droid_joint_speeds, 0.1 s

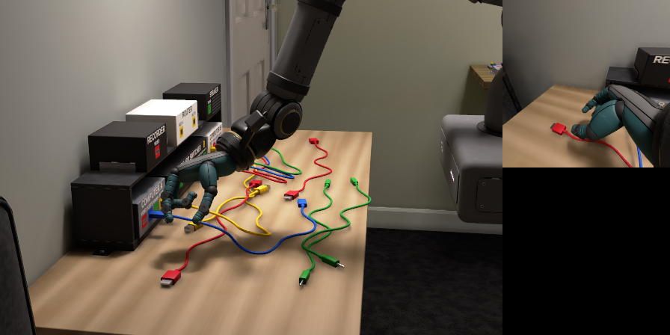R joints 13 54 10 107 -60 -38 75, 541 119 830, 3 72 -69, 100 -5 0, 16, tips 13 19 104, 13 59 106, 5 36 62. Torso joints 580. Base. Camera 283 1009 1165, 17 -95 -28, -98 -17 -1

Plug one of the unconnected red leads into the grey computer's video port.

[-0.08, 0.09, 0.01, -0.04, 0.16, 0.01, -0.12, 0.80, 0.000, 0.000, 0.000, 0.000, 0.000, 0.000, 0.000, 0.000, 0.000, 0.000, 0.000, 0.000, 0.00]
